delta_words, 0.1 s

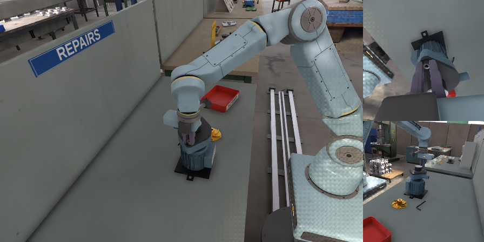R 1 465 510, 0 100 -1, -90 1 43, 10. Camera 648, -3 61 79, 100 6 0

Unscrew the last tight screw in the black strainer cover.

R right 1 away 2 ccw 27 tipleft 1 close 10
